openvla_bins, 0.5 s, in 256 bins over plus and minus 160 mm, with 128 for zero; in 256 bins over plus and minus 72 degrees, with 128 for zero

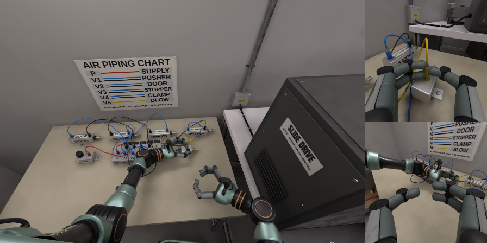R 58 212 612, -79 -29 54, 58 -61 54, 22, tips 0 -20 129, 12 19 130, -12 19 130. L 26 125 831, 87 -20 44, 45 67 -59, 3, tips 0 12 130, 12 -8 130, -12 -10 132. Base. Camera 770, 0 -66 -75

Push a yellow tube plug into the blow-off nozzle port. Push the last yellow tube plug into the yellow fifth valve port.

128 128 128 128 128 128 44 128 128 128 128 128 128 128 128 128 128 133 132 128 128 128 0 128 128 128 128 128 128 128 128 128 128 128 128
